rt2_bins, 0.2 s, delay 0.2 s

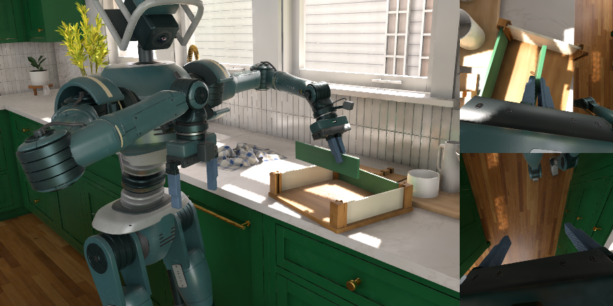R 306 -174 199, 0 0 -100, 0 100 0, 110. L 417 367 145, 45 -19 -87, -42 -91 -2, 8. Base. Camera 893 -890 545, -55 79 -27, 83 56 -4

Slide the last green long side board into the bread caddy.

0 128 128 128 128 128 128 0 124 92 127 129 128 123 254 128 128 128
